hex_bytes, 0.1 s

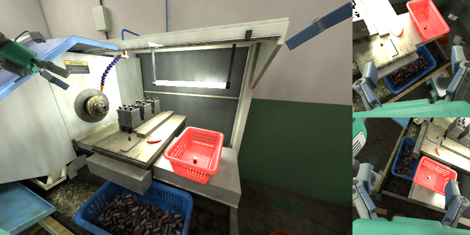R 216 -43 217, -72 65 22, 22 -9 97, 116. L -374 37 424, 68 63 37, 68 -36 -64, 116. Base. Head 30 22. Camera 482, 0 37 93, 100 0 0

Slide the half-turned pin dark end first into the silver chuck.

7F582E80C8097FF80A0008157E38207FE7F97FA0008C38167DC800800
